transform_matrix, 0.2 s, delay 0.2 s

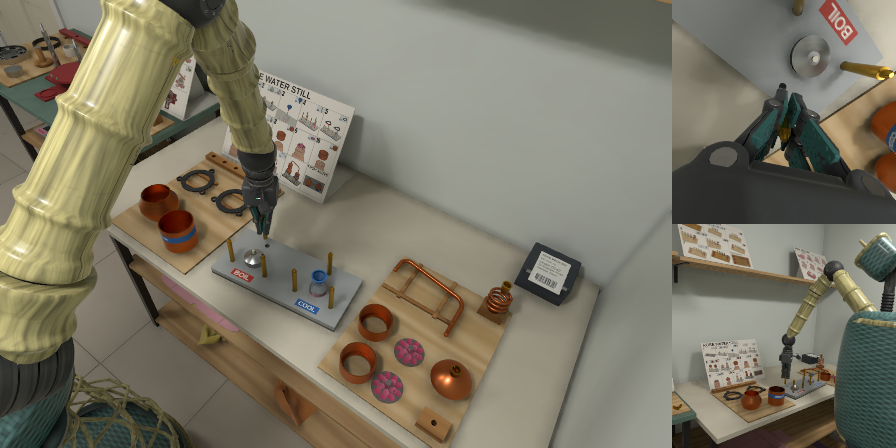R 651 -207 94, 0 1 -100, -41 91 1, 4. Base. Camera 30 -694 913, 63 28 -72, 46 -89 5
matrix: -0.912 -0.411 -0.001 0.651 -0.411 0.912 0.007 -0.207 -0.003 0.007 -1.000 0.094; gripper: 0.004
base: 0.000 0.000 0.000

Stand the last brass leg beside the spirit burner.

matrix: -0.912 -0.410 0.000 0.643 -0.410 0.912 0.006 -0.218 -0.003 0.006 -1.000 0.085; gripper: 0.000
